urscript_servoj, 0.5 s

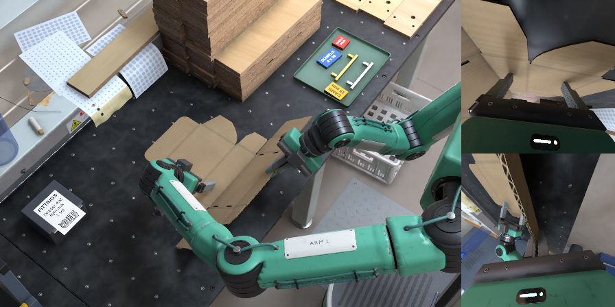R joints 22 -7 -48 115 3 -92 142, 491 148 999, 54 44 -72, -83 12 -55, 3. L joints 74 34 -95 59 128 -63 92, 699 196 880, -8 -64 -77, 99 -12 0, 103. Torso joints 701. Base. Camera 168 876 2308, 28 -46 -84, -87 -50 -2
servoj([0.3889, -0.1268, -0.8325, 2.0110, 0.0547, -1.5997, 2.4732]) # right
rq_move(249) # right
servoj([1.2838, 0.5967, -1.6622, 1.0304, 2.2339, -1.1048, 1.6088]) # left
rq_move(15) # left
set_torso([0.701])
set_base([0.000, 0.000, 0.0000])

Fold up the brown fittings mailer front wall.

servoj([0.5680, -0.1974, -0.6205, 1.8140, 0.4341, -1.8089, 2.5612]) # right
rq_move(254) # right
servoj([1.2806, 0.5997, -1.6648, 1.0386, 2.2273, -1.0935, 1.6070]) # left
rq_move(14) # left
set_base([0.000, 0.000, 0.0001])
